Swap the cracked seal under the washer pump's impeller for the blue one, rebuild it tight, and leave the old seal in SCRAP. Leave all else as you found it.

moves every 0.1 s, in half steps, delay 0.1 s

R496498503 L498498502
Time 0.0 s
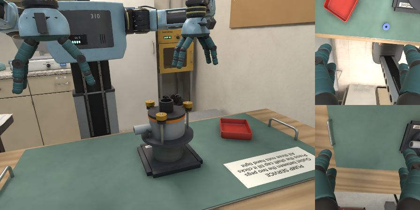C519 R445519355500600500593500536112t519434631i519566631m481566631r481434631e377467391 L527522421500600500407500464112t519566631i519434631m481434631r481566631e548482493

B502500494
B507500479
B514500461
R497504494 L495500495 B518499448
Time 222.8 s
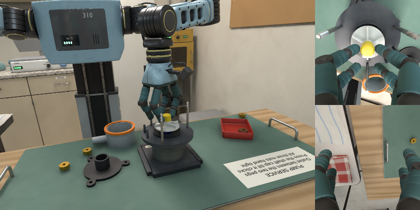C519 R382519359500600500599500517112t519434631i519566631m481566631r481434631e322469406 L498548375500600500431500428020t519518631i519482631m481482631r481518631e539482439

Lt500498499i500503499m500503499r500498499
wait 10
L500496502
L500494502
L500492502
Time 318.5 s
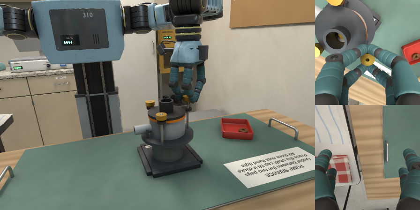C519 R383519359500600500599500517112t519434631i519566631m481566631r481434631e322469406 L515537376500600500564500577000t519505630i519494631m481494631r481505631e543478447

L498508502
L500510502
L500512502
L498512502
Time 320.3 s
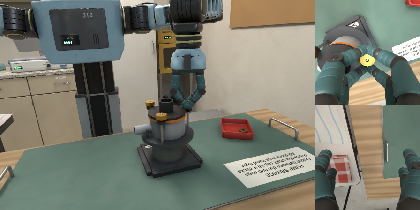C519 R383519359500600500599500517112t519434631i519566631m481566631r481434631e322469406 L515541376500600501593501463000t519503629i519495630m481496630r481504631e543480447

L498498502500638498500e497496496
Re502494500 L498498502500638500500i500543457m500542457r500456455
L498498502500638500500
L498498502500638500500
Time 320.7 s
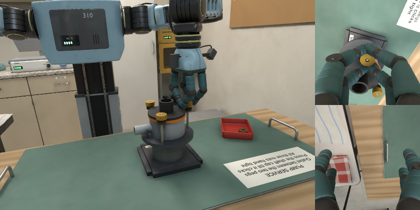C519 R382519359500600500599500517112t519434631i519566631m481566631r481434631e322468406 L515541376500600501535501406000t519503629i519494631m481496630r481504631e543479447

L501500504498638500500i500544456
L501500504500638500500
L500500502500638500500
L500498502500638500500
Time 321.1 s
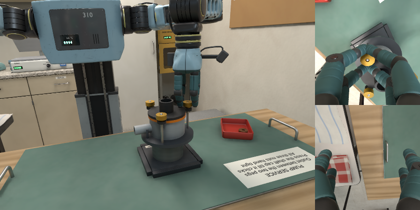C519 R382519359500600500599500517112t519434631i519566631m481566631r481434631e322468406 L515541376500600500454501411000t519503629i519494631m481496630r481504631e543480447

L500498502500638500500
L500498502500638500500e497498496
L500500502500638500500
L500498502500638500500
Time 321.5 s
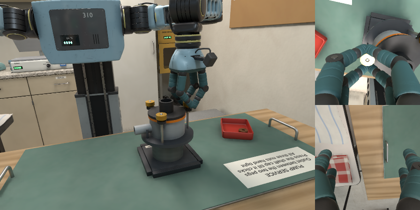C519 R382519359500600500599500517112t519434631i519566631m481566631r481434631e322469407 L515541376500600500403500475000t519503629i519494631m481496630r481504631e543480447

L498498502500638500500
L500498502500638500500
L500500502500636500500e500498500
L500498502500636500500
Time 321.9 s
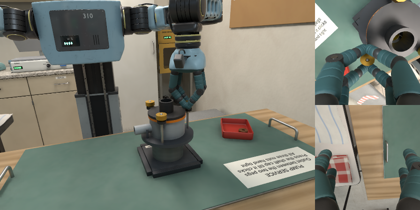C519 R383519359500600500599500517112t519434631i519566631m481566631r481434631e322469406 L515541376500600500416500555000t519503629i519494631m481496630r481505631e543481447

L498498502500638500500
L498498502500638500500
L498498502500638500500
L498498502500630500500t499472478i500544457m500542458r500456455e497496496
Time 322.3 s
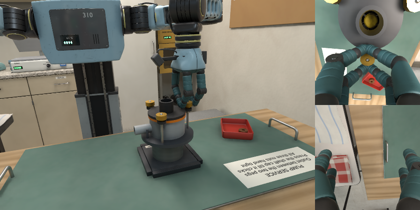C519 R383519359500600500599500517112t519434631i519566631m481566631r481434631e322468406 L515541376500600500484500599000t519503629i519494631m481496630r481505631e543481447

L498498502500592500500t499479486i500536471m500534472r500464470
L498498502500548500500t500497497i500514491m500512492r500487491
Lt500510502i500494499m500493500r500507499
Lt500510502i500492500m500490501r500509500
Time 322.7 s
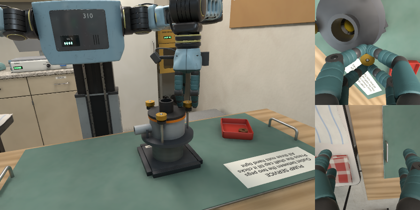C519 R383519359500600500599500517112t519434631i519566631m481566631r481434631e322469407 L515541376500600500525500597000t519506629i519494630m481494630r481506631e543481447

Lt500508502
hold
hold
Lm500499500
hold
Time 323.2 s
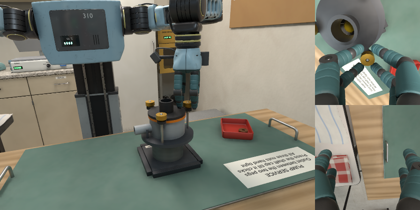C519 R383519359500600500599500517112t519434631i519566631m481566631r481434631e322469407 L515541376500600500525500597011t519514631i519486631m481486631r481514631e543480447

hold
L500498502500454500500
L500498502500408500500
L500500502500374500500
L498500502500364500500
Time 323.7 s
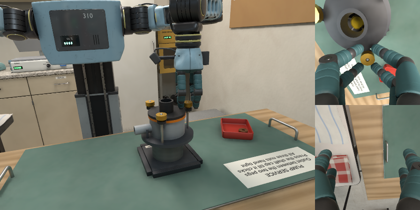C519 R383519359500600500599500517112t519434631i519566631m481566631r481434631e322469406 L515541376500600500482500598011t519514631i519486631m481486631r481514631e543481447

L498500502500362500500
L498498502498362500500e500496500
L500498502498362500500
L500498502498362500500
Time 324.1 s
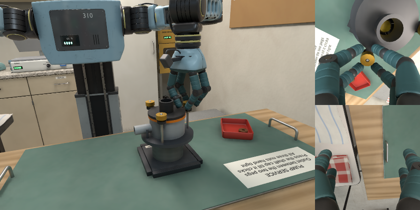C519 R383519359500600500599500517112t519434631i519566631m481566631r481434631e322468406 L515541376500600500415500553011t519514631i519486631m481486631r481514631e543481447

L501500504500362500500
L498498502500364500500
L498498502500364500500e497494496
L498498502500362500500
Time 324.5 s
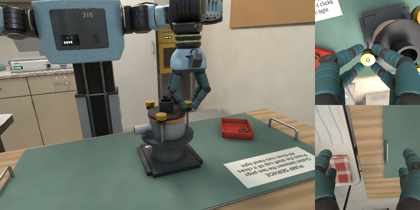C519 R383519359500600500599500517112t519434631i519566631m481566631r481434631e322468406 L515541376500600500404500473011t519514631i519486631m481486631r481514631e543481447

L498498502500362500500
L498498502500362500500
L498500502500362500500
L500500502500362500500e497496494
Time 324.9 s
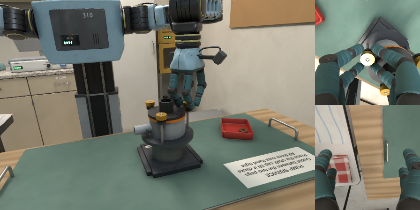C519 R383519359500600500599500517112t519434631i519566631m481566631r481434631e322468406 L515541376500600500456500410011t519514631i519486631m481486631r481514631e543480447

L500500502500362500500
L500498502500364500500
L498498502500364500500
L498498502500362500500
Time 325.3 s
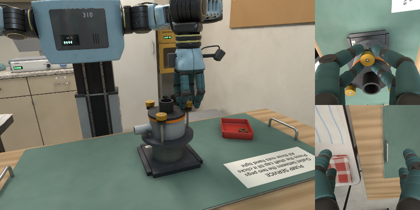C519 R383519359500600500599500517112t519434631i519566631m481566631r481434631e322468406 L515541376500600500536501407011t519514631i519486631m481486631r481514631e543480447

L498498502500362500500e497494496
L498498502500362500500t500495500i500505500m500505500r500495500
L498498502500362500500
L498498502500362500500t500495500m500505500r500495500
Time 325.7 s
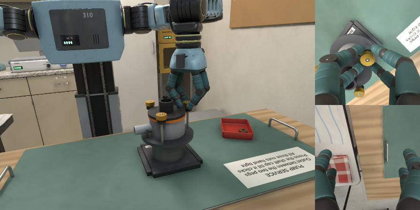C519 R383519359500600500599500517112t519434631i519566631m481566631r481434631e322468406 L515541376500600500593500464005t519510631i519489631m481489631r481511631e543479447

L500500502500362500500t500495500i500505500m500505500r500495500
L500500502500364500500t500495500i500505500m500505500r500495500
L500500502500364500500m500505500e497494496
L498498502500370500500t500490495i500515493m500515493r500485493
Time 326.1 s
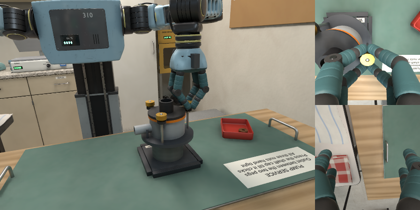C519 R383519359500600500599500517112t519434631i519566631m481566631r481434631e322468406 L515541376500600500589500545000t519506632i519493632m481493632r481507632e543480447

L498498502498408500500t500477486i500533477m500534477r500467477
L498498502500460500500t500467475i500544458m500544457r500456457
L500498502500532500500t500468474i500544456m500545455r500456455
L498498502500588500500t499472480i500540465m500540464r500460464
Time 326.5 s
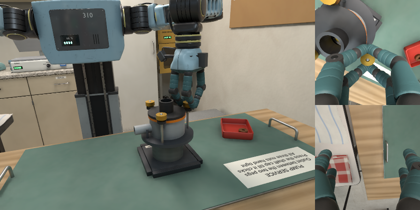C519 R383519359500600500599500517112t519434631i519566631m481566631r481434631e322468406 L515541376500600500570500572000t519503630i519495631m481495631r481504631e543479447

L498498502500622500500t499477485i500535473m500535473r500465473
L499498504500634500500t499474482i500539467m500538467r500462467
L500498502500638500500t500471479i500542462m500541462r500459462
L500498502500638500500t500469476i500544456m500544456r500456456e497498494
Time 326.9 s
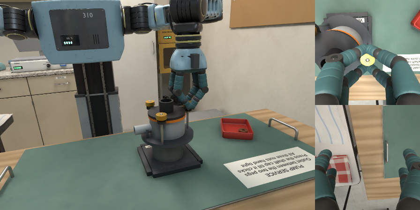C519 R383519359500600500599500517112t519434631i519566631m481566631r481434631e322468406 L515541376500600500600500503000t519503630i519494631m481495631r481504631e543480447

L498498502500638500500
L498498502500638500500
L498498502500638500500
L500498502498638500500
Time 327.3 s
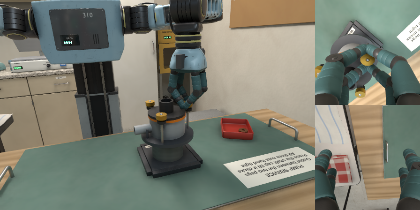C519 R383519359500600500599500517112t519434631i519566631m481566631r481434631e322468406 L515541376500600501569501428000t519503630i519494631m481495631r481504631e543480447

L500498502498638500500e500500500
L500498502498638498500
L498498502500638498500
L498498502500638498500
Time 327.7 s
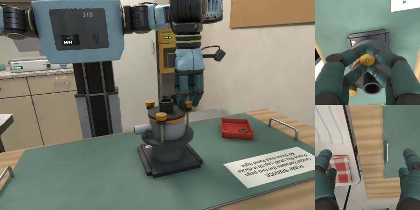C519 R383519359500600500599500517112t519434631i519566631m481566631r481434631e322468406 L515541376500600500493500400000t519503630i519494631m481495631r481504631e543480447

L500498502500638500500
L500498502500638500500e497496496
L500498502500638500500
L498498502500638500500
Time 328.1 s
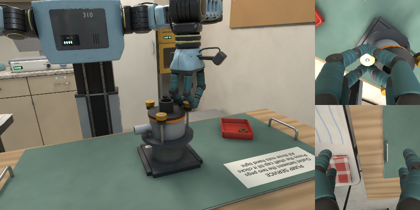C519 R383519359500600500599500517112t519434631i519566631m481566631r481434631e322469406 L515541376500600500421500438000t519503630i519494631m481495631r481504631e543480447

L498498502500638500500
L500498502500638500500
L500498502500638500500
L498498502500638500500e500498500
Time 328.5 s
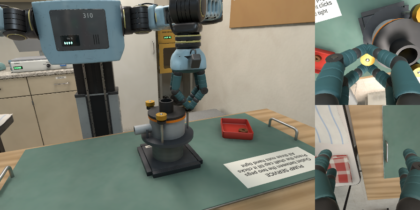C519 R383519359500600500599500517112t519434631i519566631m481566631r481434631e322469406 L515541376500600500400500506000t519503630i519494631m481495631r481504631e543481447

L498498502500638500500
L498498502500638500500
L498498502500638500500
L498498502500638500500
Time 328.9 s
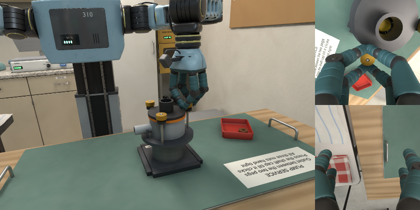C519 R383519359500600500599500517112t519434631i519566631m481566631r481434631e322468406 L515541376500600500446500584000t519503630i519494631m481495631r481504631e543481447

L498498502500636500500e497496496
L498498502500630500500i500544457m500543457r500457457
L498496502500592500500t500478485i500536471m500535471r500465471
Lt500495496i500513491m500513491r500488491
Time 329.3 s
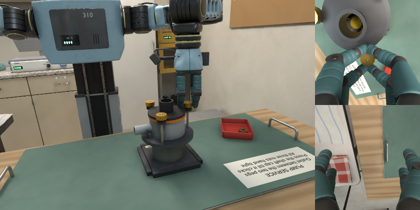C519 R383519359500600500599500517112t519434631i519566631m481566631r481434631e322468406 L515541376500600500519500598000t519503630i519494631m481495631r481504631e543481447

Lt500509501i500494500m500493500r500507500
Lt499510501i500492500m500491500r500509500
Lr500508501
Li500495501
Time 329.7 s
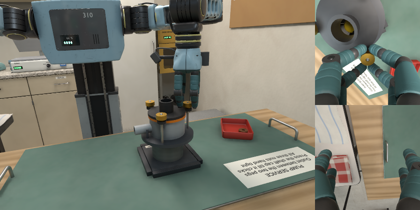C519 R383519359500600500599500517112t519434631i519566631m481566631r481434631e322468406 L515541376500600500525500597008t518513631i519488631m481488631r481512631e543481447

L500500502
hold
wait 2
L498498502500454500500
L498498502500408500500
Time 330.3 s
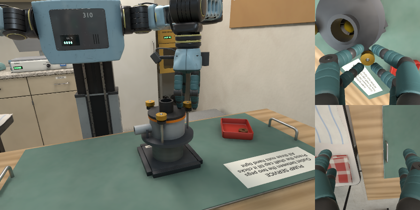C519 R383519359500600500599500517112t519434631i519566631m481566631r481434631e322468406 L515541376500600500524500597011t518514631i519486631m481486631r481514631e543481447

L500498502500374500500
L500500502500366500500
L500500502500362500500e497494496
L498500502500362500500
